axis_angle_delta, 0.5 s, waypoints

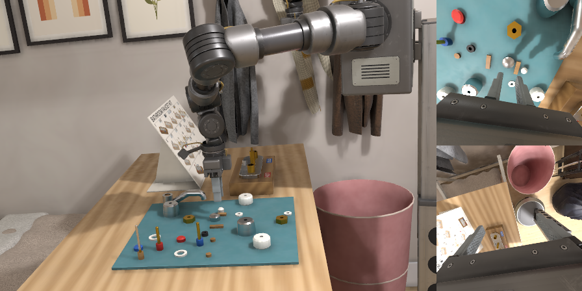R 380 -400 410, -1 0 -100, -97 -23 0, 110. L 462 316 81, 0 0 -100, 24 -97 0, 27. Base. Camera -58 1492 575, 38 -89 -26, -92 -37 -10

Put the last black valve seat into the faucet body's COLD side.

right position: 0.0 0.0 0.0
left position: 0.5 10.3 -3.1; rotation: 0.52 -0.79 0.33 0.3
base: 0.0 0.0 0.0
